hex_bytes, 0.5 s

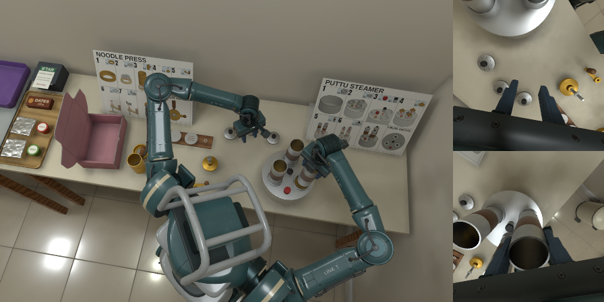R 293 1126 388, 0 100 0, 65 0 -76, 53. L 82 1196 545, 5 100 -8, -89 1 -46, 36. Base. Camera 1395, 0 93 38, 100 0 0

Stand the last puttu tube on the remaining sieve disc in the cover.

8077F482A8008008009A132E89EB3682573D5C2ABC800800800
